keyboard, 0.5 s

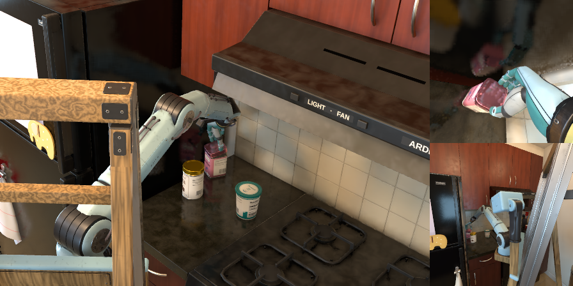R 62 1077 1854, 13 99 8, -39 -3 92, 59, tips 15 6 125, 21 79 125, 4 80 125, -12 80 122, -27 82 109. Camera 2127, 3 50 86, 100 -5 0

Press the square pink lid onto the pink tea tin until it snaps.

> d1 f7 x32 thumb 1 18 -2 index 0 -12 -2 middle 0 -7 -1 ring 0 -7 0 little 0 -7 0
